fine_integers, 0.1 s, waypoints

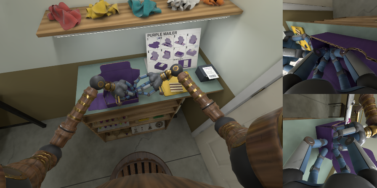R 601 -51 925, -9 88 -47, 67 40 62, 34, tips 0 -25 179, 28 0 180, 0 29 181, -24 0 178. L 597 -10 887, 15 -66 -74, -70 46 -55, 0, tips 0 10 179, 8 0 179, -1 -9 180, -9 1 180. Base. Head -7 57. Camera 105 -9 1643, 53 -7 -84, -13 -99 0
60132,-5083,92475,-7985,-22298,-12894,3414,0,-2488,17857,2816,-12,18020,23,2886,18074,-2431,4,17846,59729,-1032,88660,11450,-25551,10660,0,0,1035,17877,831,-9,17905,-123,-925,17969,-942,113,18001,0,0,0,-1278,9984

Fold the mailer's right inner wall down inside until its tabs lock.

60010,-4462,92075,-7878,-22013,-13227,3065,0,-2494,17856,2516,-12,17920,23,2486,17874,-2469,22,17864,59825,-1851,88460,11453,-25556,10658,0,0,-2042,15633,-3423,-3,14330,-20,3434,14297,3496,5,14197,29,60,-5,-1143,9976
